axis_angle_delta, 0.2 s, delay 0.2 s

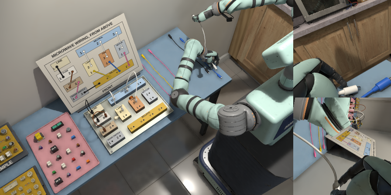R 611 -40 233, 77 0 -64, -1 100 0, 2, tips 13 29 104, 13 49 105, 5 38 54. L 423 -42 17, -42 0 -91, -1 100 0, 11, tips 13 -23 104, 13 -56 105, 6 -36 63. Base. Camera -122 698 1289, 42 -23 -88, -57 -82 -6

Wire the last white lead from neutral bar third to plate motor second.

right position: 0.0 0.0 0.0; gripper: 0.0; thumb: 0.1 0.7 -0.2; index: 0.1 -0.7 -0.2; middle: 0.0 0.0 0.0
left position: 0.0 0.0 0.0; gripper: 0.4; thumb: 0.0 -0.5 0.0; index: 0.0 0.5 0.0; middle: 0.0 0.0 0.0
base: 0.0 0.0 0.0
